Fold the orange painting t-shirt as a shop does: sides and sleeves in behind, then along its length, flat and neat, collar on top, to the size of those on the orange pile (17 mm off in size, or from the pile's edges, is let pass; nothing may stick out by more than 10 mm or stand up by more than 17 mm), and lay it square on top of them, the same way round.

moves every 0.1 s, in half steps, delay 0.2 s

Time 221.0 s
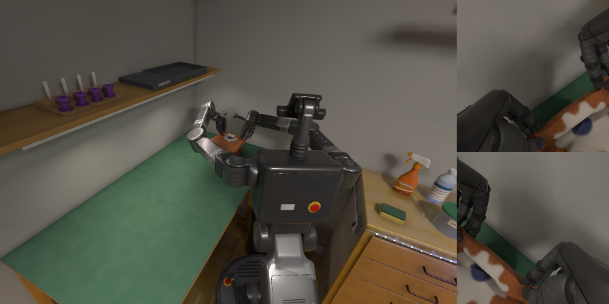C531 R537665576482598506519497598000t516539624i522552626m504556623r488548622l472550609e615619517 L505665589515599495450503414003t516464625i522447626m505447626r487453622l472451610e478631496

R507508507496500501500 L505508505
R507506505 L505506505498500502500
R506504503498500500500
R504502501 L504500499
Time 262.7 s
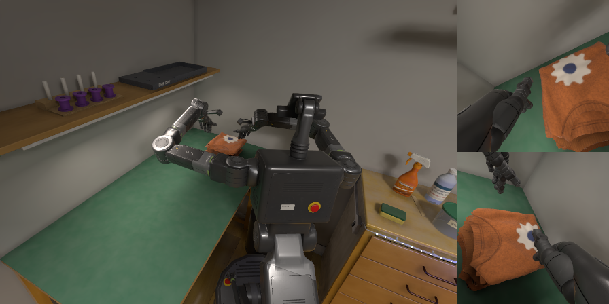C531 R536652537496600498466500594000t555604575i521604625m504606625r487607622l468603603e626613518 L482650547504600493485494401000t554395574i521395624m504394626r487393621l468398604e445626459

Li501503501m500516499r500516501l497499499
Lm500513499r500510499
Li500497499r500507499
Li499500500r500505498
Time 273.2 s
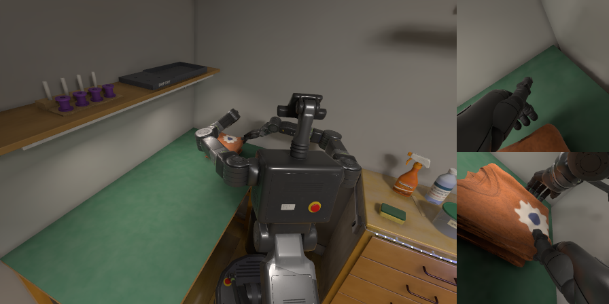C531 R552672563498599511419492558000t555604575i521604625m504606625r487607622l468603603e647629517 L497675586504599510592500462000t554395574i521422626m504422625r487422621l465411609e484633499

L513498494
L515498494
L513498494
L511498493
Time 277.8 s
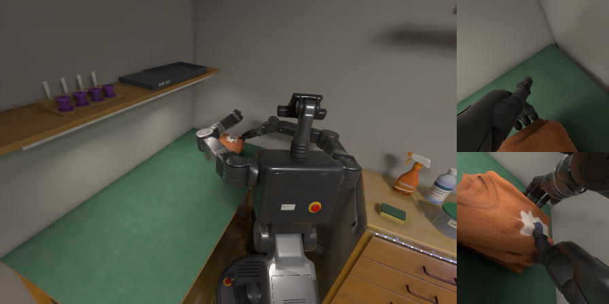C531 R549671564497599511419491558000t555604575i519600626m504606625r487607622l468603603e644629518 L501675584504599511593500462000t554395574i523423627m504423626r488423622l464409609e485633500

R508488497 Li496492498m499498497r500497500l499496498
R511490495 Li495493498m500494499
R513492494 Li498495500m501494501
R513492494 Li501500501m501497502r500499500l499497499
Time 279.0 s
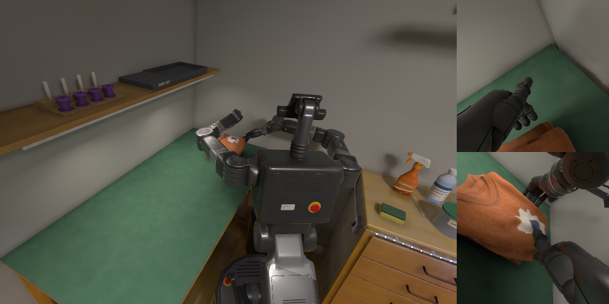C531 R556668561498599511419492558000t555604575i521604625m504606625r487607622l468603603e652628516 L501674585505599511592500462000t554395574i521422625m504422625r488422621l465412610e484632500

R515496492 L494494501
R515496492 L494494501
R515496492 L494494499
R515496492 L496494499
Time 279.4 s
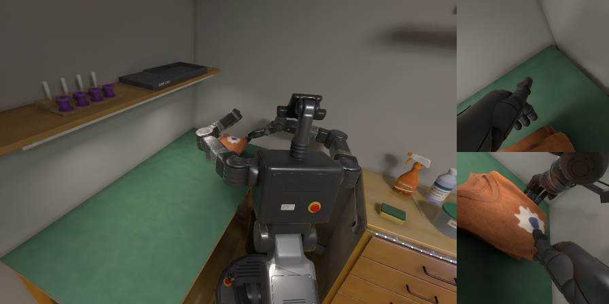C531 R559668560498599511419492558000t555604575i521604625m504606625r487607622l468603603e655627515 L500674585505599511592500462000t554395574i521422625m504422625r488422621l465411609e484632500

R513496494 L496494499
R511498493 L496494501
R511498493 L496496499
R511498493 L496496499
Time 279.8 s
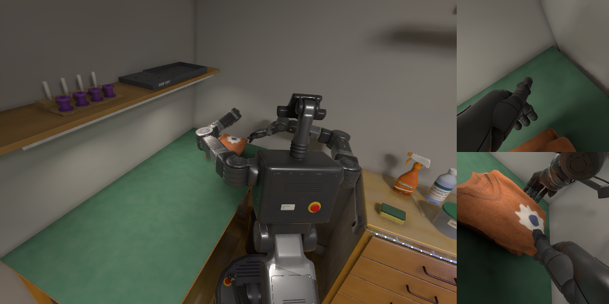C531 R562667559498599511419492558000t555604575i521604625m504606625r487607622l468603603e657627514 L499673586505599511592500462000t554395574i521422625m504422625r488422621l465410609e484631500

hold
hold
hold
R500498498
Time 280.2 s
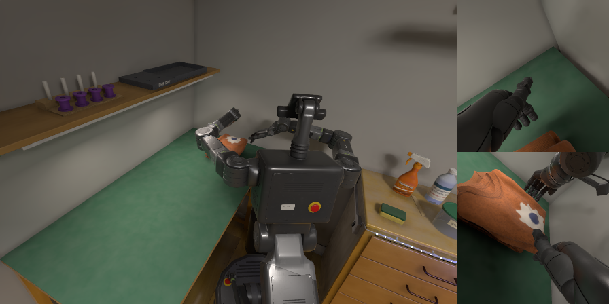C531 R563667558498599511419492558000t555604575i521604625m504606625r487607622l468603603e659627514 L498673586505599511592500462000t554395574i521422625m504422625r488422621l465410609e484631500

hold
R507496495 L500486498
R515494492 L498472500
R520490489 L496458499
R522486489 L496452499
R515482492 L496444499500502500500
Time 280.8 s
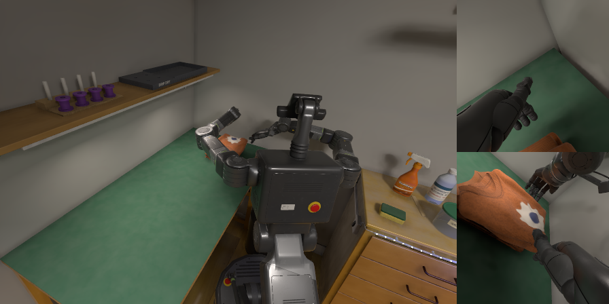C531 R565667557498599511419492558000t555604575i521604625m504606625r487607622l468603603e661627513 L498670586505599511592500462000t554395574i521422625m504422625r488422621l465410609e484629500

R509476493 L494436497500504500500
R505470495 L493444495500508500500
R503462494 L493460493500512502500
R499462494 L493478491500518502500
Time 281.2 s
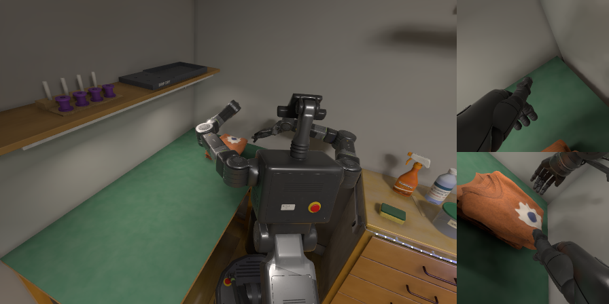C531 R568663556498599511419492558000t555604575i521604625m504606625r487607622l468603603e663625512 L497658586505599511592500460000t554395574i521422625m504422625r488422621l465410609e484624500

R497468494 L493484489500522500500e474492486
R497478494498504500500 L494488487498524500500
R497482494498510500500 L494488485498524500500
R499490494498510502500 L496492487498520500500
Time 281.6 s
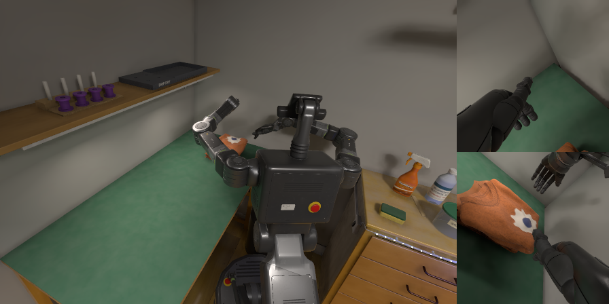C531 R568657555498599511419492558000t555604575i521604625m504606625r487607622l468603603e662622512 L495654585506599510586500449000t554395574i521422625m504422625r488422621l465410609e478622497

hold
R500498498
hold
hold
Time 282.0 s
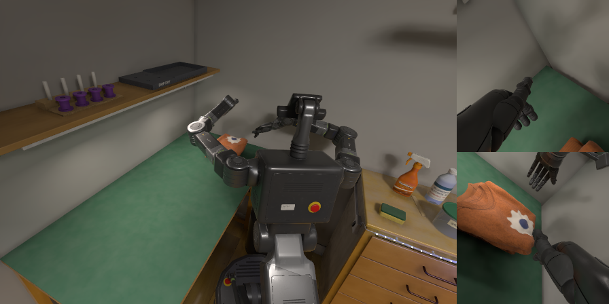C531 R567655554498599510422492562000t555604575i521604625m504606625r487607622l468603603e662621513 L494653583506599508580500439000t554395574i521422625m504422625r488422621l465410609e475623495

R499494494498504500500t501501498i502519491m500530490r497529484l496511491 L497494492500510500500t502500500i502474497m500463501r497465498l497483491
R495492491498510500500i506537475m500543481r495537477l493518485 L494490485500522502500i506436473m501429481r495434477l495468477
R491490489498514502500i505534475m500538479 L491488481498528502500i505446477
R491490489498514502500t500500501i503518484m501515489r498512489 L491490479498528502500i503466477
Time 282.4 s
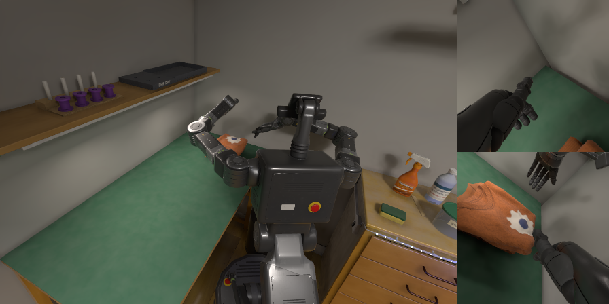C531 R567655554498600509423493564001t556604574i522615620m504625621r486624614l465609599e661620513 L494653582507600507577499436000t555396574i522406625m504400628r486400623l464401605e473623493

R491490489496514501500i501507492m501507493r500504496 L491490477498528500500i501490490m500489491r499492492
R490490488496512501500t499499502i501504495r500502498 L491492475498528500500m500495496l499497496
R488492486496512501500t500499501l500500499 L492490473498528500500i500498498m500496496r500499499l499497496
R486492484498514502500t500500501e483482504 L492492473498528502500i500499499
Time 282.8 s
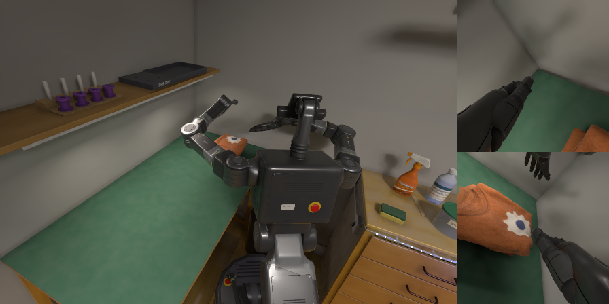C531 R565653552498600507429493571025t556604574i526638603m505651605r482644598l461621588e660619513 L492651579507600505564499423027t556396574i527358599m505351606r483356598l460379588e468623490

R486494484498514500500l500499500e479484505 L492492471498528500500l500498497
R484492484496514499500i500504496l499503496 L490492468498528500500
R482494483496512501500t501500499 L491494466498526500500
R482492483498512502500t500500499 L493494465498526502500e472498468
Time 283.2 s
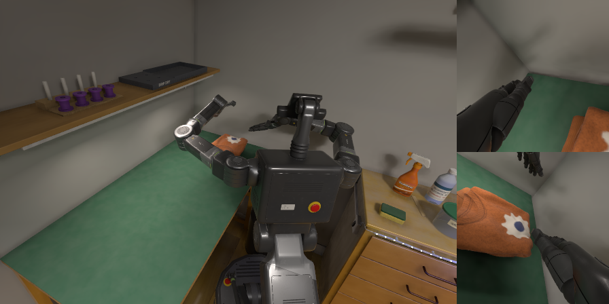C531 R562652549498600505437495578028t556604575i526639602m505654602r483645597l461618591e655616515 L490650573507600502545498411029t556396574i527357597m505347602r483355597l460378586e460624482

R482494481498512502500i501503496 L495494465498526502500
R482494481496512501500 L493494465498526502500
R482496481496512501500 L493496463498526500500
R480496483498512502500 L493496463498524500500
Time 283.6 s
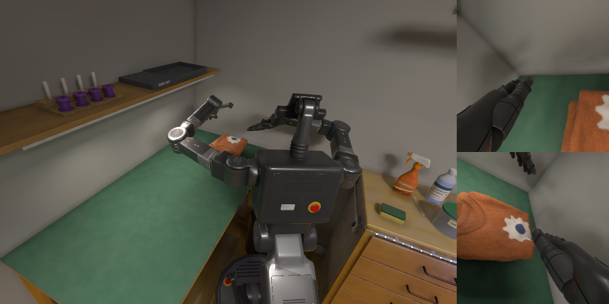C531 R557651546497600503445496583029t555604574i527642599m505654602r483645597l461620589e651615516 L488649566506600499528497404029t556396574i527357597m505347602r483355597l460378587e455624476

R480496483498512502500i500503496 L495496463498522500500
R480496483498510502500i500502497 L497496463498522500500
R482498483498510502500 L497496463498522500500
R482498483498510500500 L497496463498520502500
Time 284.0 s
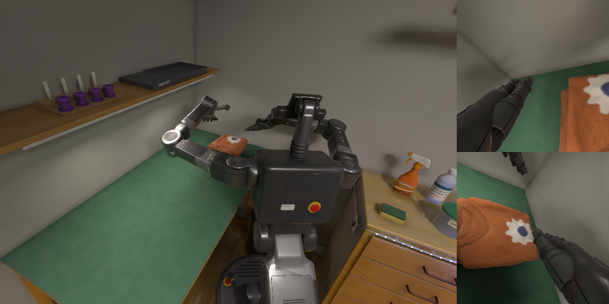C531 R553651543496600501451498587029t556604574i527642599m505654602r483645597l461620589e647614517 L486649559506600497513496401029t556396574i527357597m505347602r483355597l460378587e451625471

R484498484498508500500i500503496 L497498465498518502500
R484496486498508502500 L497498467498516500500
R486498486498508502500 L498496469498514500500
R488498488498506502500 L500496474500512500500
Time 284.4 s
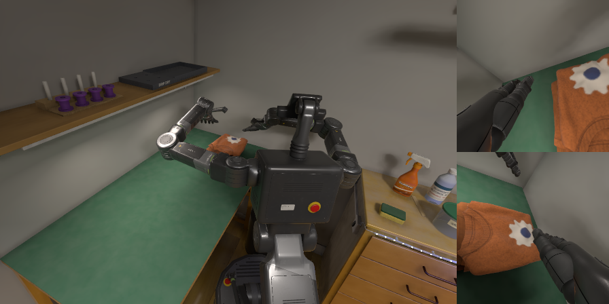C531 R549651540496600499458499591029t556604574i526642599m505654602r483645597l461620588e640612517 L485649551505600494497494400029t556396574i527357597m505347602r483355597l460378587e447626463

R493498493 L502496484500508500500
L501498492
hold
hold
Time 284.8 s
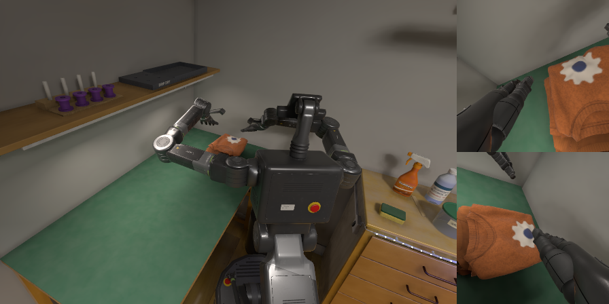C531 R546651538495600498461500592029t556604574i526642599m505654602r483645597l461621588e638612518 L485649547504600494490494401029t556396574i527357597m505347602r483355597l460378587e446626461

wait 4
Li498507508m499513512r502510510l503505505
Li497505506m499514513r503513513l505509509
Li497511510m499515512r503514512l504509508
Li498514511m499516510r501515511l500512509
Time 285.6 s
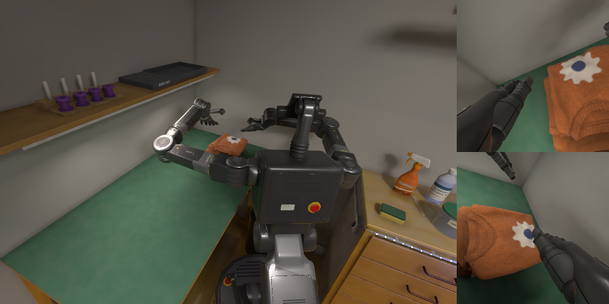C531 R546651538495600498461500592029t556604574i526642599m505654602r483645597l461621588e638612518 L485649547504600494490494401024t556396574i526360601m504354609r484360603l462383592e446626461

Li500514511m499516509r499516510l498513508
Li500515509m500517508r500516508l499514507
Rl500499501 Li499515508m500517507r500517507l500512506
Rl500502497 Li499516507m500518506r501517506l501511504
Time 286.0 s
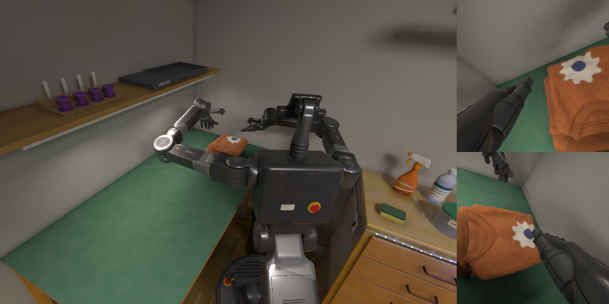C531 R546651538495600498461500592029t556604574i526642599m505654602r483645597l461621588e638612518 L485649547504600494490494401006t556396574i524375614m503374622r485380618l464399604e446626461

Ri500502498 Li499516506m500518504r501517504l501508502
Ri500503496 Li499517505m500518503r501515503l501504501
Ri500502497 Li499517503m501517501r501511501l501504500
Ri501502497 Li499517502m501514500r501508500l501505500
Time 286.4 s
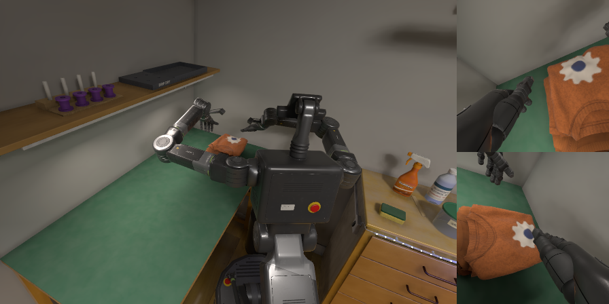C531 R546651538495600498461500592029t556604574i526643598m505654602r483645597l461620588e638612518 L485649547504600494490494401000t556396574i522396623m503397629r486402625l465413609e446626461

Ri501502498 Li499516501m500509499r501506499l502505500
Rl499502497 L504496501500498500500i500512500m500507498r500505499l501505500
Ri500502497 L506496503500492500500m500505498r500505499l501503500
L507498505502488500500m500505498r500505498
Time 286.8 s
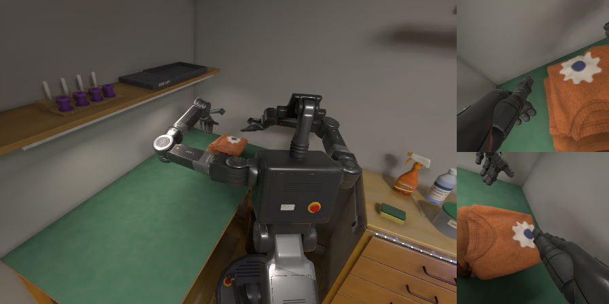C531 R546651538495600498461500592030t556604574i527644597m505654602r483645597l461621588e638612518 L485649547504600494490494401000t556396574i521418626m504414630r487413625l466419609e446626461

Ri500499500 L507498505502486500500i500501500m500505497r500504498
Ri500499501 L507498505502484500500r500504498
L507498505502482500500r500503499
L509498505502482500500
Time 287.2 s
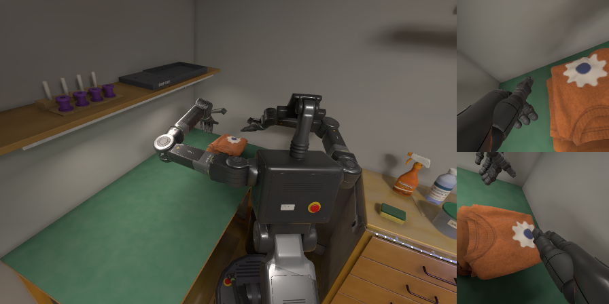C531 R546651538495600498461500592030t556604574i527644596m505654602r483645597l461620588e638612518 L486649549505600495498495400000t556396574i521422626m504421626r487419623l467421609e446626462

L509498507502480500500e506492513
L509498507502478500500
L509498507502478498500
L509498507502478498500
